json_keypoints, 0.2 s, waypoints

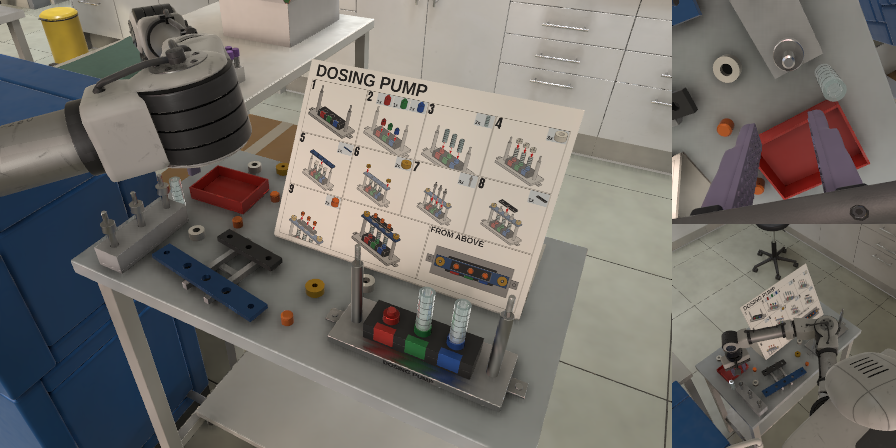R 717 26 111, 0 -2 -100, 24 97 -2, 36. Base. Camera 167 -597 579, 68 41 -61, 50 -86 -1
{"arm": {"points": [717.4, 28.4, 230.8, 710.3, -0.6, 111.3, 723.8, 53.6, 110.3]}, "base": [0.0, 0.0, 0.000]}

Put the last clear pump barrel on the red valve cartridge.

{"arm": {"points": [723.3, 60.8, 224.1, 716.6, 31.6, 104.6, 729.4, 85.9, 103.6]}}
